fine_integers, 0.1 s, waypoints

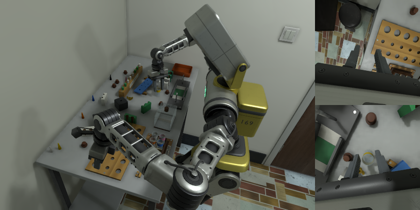R 359 -278 56, -14 16 -98, 76 65 0, 37. L 438 360 171, 21 0 -98, 0 -100 0, 37. Base. Camera 179 792 833, 13 -76 -64, -97 -22 6
35862,-27820,5602,-12282,-26811,-1291,3717,43804,35997,17080,-31220,-61,-3270,3733,0,0,0

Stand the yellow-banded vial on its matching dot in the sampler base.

35849,-27828,5599,-12247,-26834,-1293,2334,43753,35990,17057,-31237,164,-3219,3733,0,0,-3
